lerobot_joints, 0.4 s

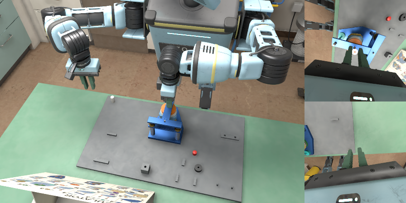R joints 126 69 -84 118 -77 103 41, 409 -342 1085, 1 0 -100, 16 -99 0, 17. L joints 129 10 -92 100 -74 88 1, 407 -27 1056, 0 0 -100, 100 4 0, 18. Torso joints 440. Base. Camera 1042 96 1843, -61 -18 -77, -23 97 -5
{"right_j1.pos": 126.2, "right_j2.pos": 69.1, "right_j3.pos": -84.0, "right_j4.pos": 117.6, "right_j5.pos": -77.3, "right_j6.pos": 103.5, "right_j7.pos": 41.1, "right_grip.pos": 15, "left_j1.pos": 128.8, "left_j2.pos": 10.1, "left_j3.pos": -91.9, "left_j4.pos": 99.7, "left_j5.pos": -74.2, "left_j6.pos": 88.2, "left_j7.pos": 1.5, "left_grip.pos": 16, "t1.pos": 439.7, "forward.pos": 0.0, "left.pos": 0.0, "turn_left.pos": 0.0}

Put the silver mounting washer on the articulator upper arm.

{"right_j1.pos": 126.2, "right_j2.pos": 69.1, "right_j3.pos": -84.0, "right_j4.pos": 117.6, "right_j5.pos": -77.3, "right_j6.pos": 103.5, "right_j7.pos": 41.1, "right_grip.pos": 15, "left_j1.pos": 128.7, "left_j2.pos": 9.9, "left_j3.pos": -92.0, "left_j4.pos": 99.9, "left_j5.pos": -74.5, "left_j6.pos": 88.0, "left_j7.pos": 1.6, "left_grip.pos": 12, "t1.pos": 439.7, "forward.pos": 0.1, "left.pos": 0.0, "turn_left.pos": 0.0}
